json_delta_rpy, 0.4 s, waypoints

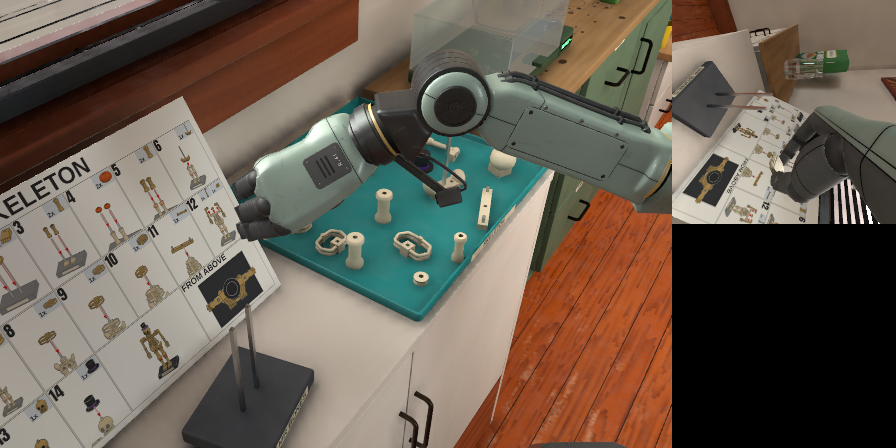R 544 231 211, 73 -14 -67, 20 98 1, 4, tips 20 41 148, 21 73 150, 8 54 76, -14 52 68. Camera 165 718 694, 38 -68 -63, -87 -49 0

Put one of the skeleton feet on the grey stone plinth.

{"arm": {"position": {"x": -11.4, "y": 84.3, "z": -0.7}, "rotation": {"roll": 0.3, "pitch": -0.2, "yaw": 19.8}, "grip": 0.00, "thumb": {"thumb_x": 1.0, "thumb_y": 8.0, "thumb_z": -2.0}, "index": {"index_x": 1.0, "index_y": -9.0, "index_z": -3.0}, "middle": {"middle_x": -0.1, "middle_y": 0.2, "middle_z": 0.5}, "ring": {"ring_x": 0.0, "ring_y": 0.0, "ring_z": -1.0}}}
